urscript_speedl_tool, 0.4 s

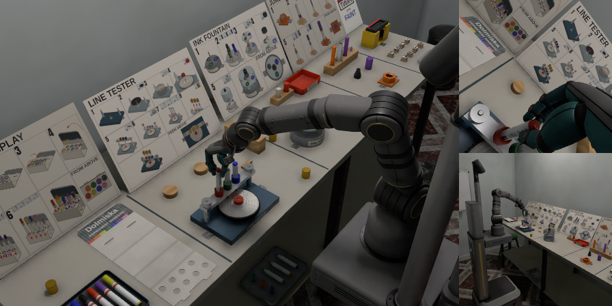R -36 921 1081, 5 100 -2, -77 5 64, 10, tips 13 27 105, 20 49 105, 5 50 105. Base. Camera 1920, 0 62 78, 100 1 0

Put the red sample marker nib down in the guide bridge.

speedl(in_tool([0.001, 0.003, 0.044, 0.00, 0.00, 0.00]), a=5)
rq_move(235)
set_thumb([0.000, 0.000, 0.000])
set_index([0.000, 0.000, 0.000])
set_middle([0.000, 0.000, 0.000])
set_base([0.000, 0.000, 0.000])
